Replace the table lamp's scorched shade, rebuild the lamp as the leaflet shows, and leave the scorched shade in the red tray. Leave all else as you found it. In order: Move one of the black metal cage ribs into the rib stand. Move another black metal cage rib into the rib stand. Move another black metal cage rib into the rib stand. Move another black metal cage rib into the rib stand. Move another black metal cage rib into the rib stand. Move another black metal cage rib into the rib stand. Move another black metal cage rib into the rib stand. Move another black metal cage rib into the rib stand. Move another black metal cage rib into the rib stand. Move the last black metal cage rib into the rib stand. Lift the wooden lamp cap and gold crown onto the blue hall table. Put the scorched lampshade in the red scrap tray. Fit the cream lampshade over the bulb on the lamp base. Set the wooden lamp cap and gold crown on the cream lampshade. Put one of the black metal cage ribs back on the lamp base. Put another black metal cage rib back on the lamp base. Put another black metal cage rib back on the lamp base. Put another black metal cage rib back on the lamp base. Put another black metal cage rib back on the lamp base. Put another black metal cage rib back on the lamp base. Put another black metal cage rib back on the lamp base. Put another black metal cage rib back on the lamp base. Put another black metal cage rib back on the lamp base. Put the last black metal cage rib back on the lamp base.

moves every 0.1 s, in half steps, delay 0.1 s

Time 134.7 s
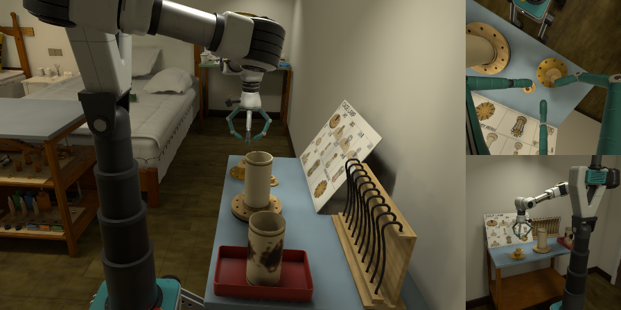C525 R519625528499600500506500600045t500471668i525514668m475515668e514528442

R493568534t500501500i499499500m501499500
R497546516
R499530504
R499516499
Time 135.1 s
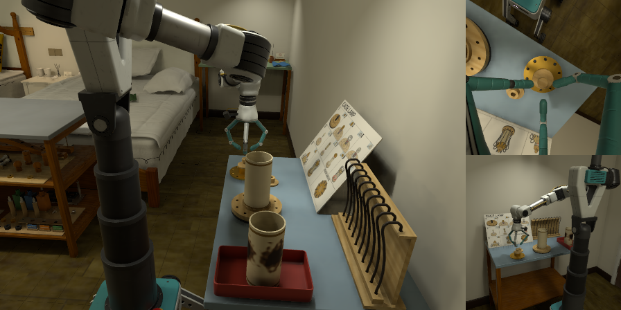C525 R518636534500600500506500600041t500473668i523513668m476513668e510533448

hold
hold
hold
hold
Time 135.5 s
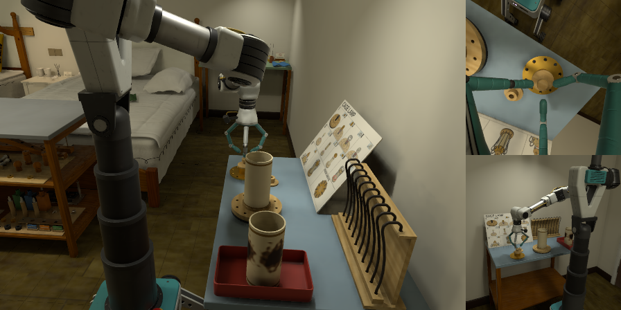C525 R518638533500600500506500600041t500473668i523513668m476513668e510534447

R499498501
R499508501
R499524499
R497536497t500501499i498499499m502499499
R499536499t500505498i494497497m506497497
